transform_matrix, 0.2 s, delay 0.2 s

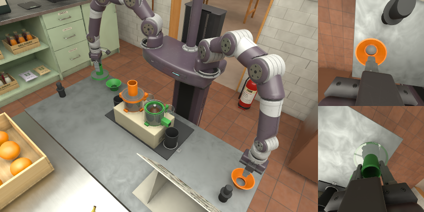R 225 -531 121, 0 0 -100, -77 -64 0, 50. L 237 573 85, 0 1 -100, 6 -100 -1, 0. Base. Camera 859 563 903, -56 -47 -68, -67 74 4
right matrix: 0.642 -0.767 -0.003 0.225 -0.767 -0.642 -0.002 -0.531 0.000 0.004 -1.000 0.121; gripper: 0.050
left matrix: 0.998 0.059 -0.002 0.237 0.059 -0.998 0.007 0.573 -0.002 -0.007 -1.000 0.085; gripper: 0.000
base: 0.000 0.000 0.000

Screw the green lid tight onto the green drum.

right matrix: 0.735 -0.679 -0.006 0.244 -0.679 -0.735 0.006 -0.476 -0.008 0.000 -1.000 0.208; gripper: 0.039
left matrix: 0.998 0.059 -0.002 0.237 0.059 -0.998 0.004 0.574 -0.002 -0.005 -1.000 0.085
